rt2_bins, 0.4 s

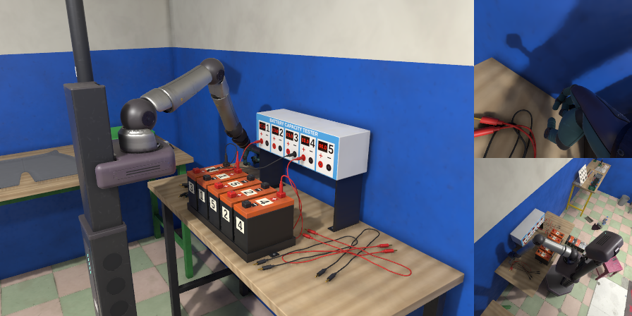R 666 253 877, 0 7 -100, 100 -1 0, 8, tips 17 31 106, 18 63 108, 6 43 74, -10 40 66, -21 39 59. Base. Camera -305 -1214 1502, 49 81 -32, 85 -52 -2

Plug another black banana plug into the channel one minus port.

0 128 154 95 128 128 128 220 128 125 127 128 131 127 128 128 128 128 128 128 128 128 128 128 128 128
